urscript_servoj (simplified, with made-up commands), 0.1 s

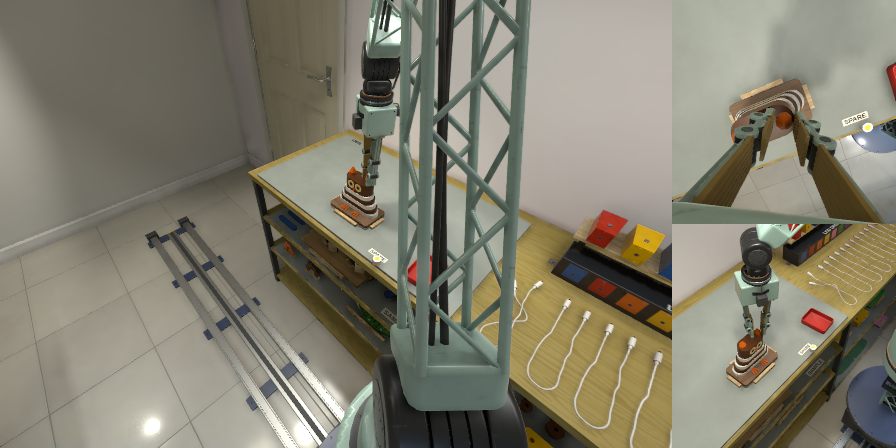R joints 42 31 109 0 40 78, 559 -477 185, 0 0 -100, -86 50 0, 31. Torso joints 92. Camera 41 154 727, 53 -50 -68, -68 -73 0
servoj([0.7333, 0.5435, 1.8954, -0.0017, 0.7041, 1.3680])
rq_move(210)
set_torso([0.092])

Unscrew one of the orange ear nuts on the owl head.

servoj([0.7336, 0.5436, 1.8951, -0.0008, 0.7045, 1.7073])
